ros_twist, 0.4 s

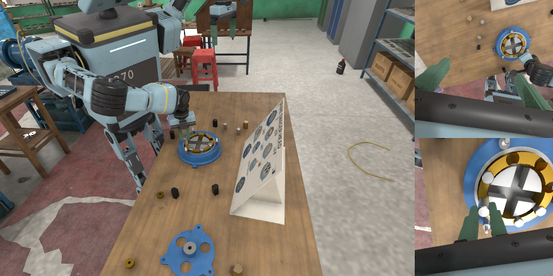R 325 28 95, -1 1 -100, 61 79 1, 19. L 382 265 481, 0 0 -100, 0 -100 0, 110. Base. Camera 971 -531 745, -53 58 -62, 77 63 -6

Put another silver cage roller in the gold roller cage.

right_twist: {linear: {x: 0.001, y: -0.001, z: -0.025}, angular: {x: 0.00, y: 0.00, z: 0.00}}
right_gripper: {position: 0.000}
left_twist: {linear: {x: 0.000, y: 0.000, z: 0.000}, angular: {x: 0.00, y: 0.00, z: 0.00}}
left_gripper: {position: 0.110}
cmd_vel: {linear: {x: 0.000, y: 0.000}, angular: {z: 0.000}}
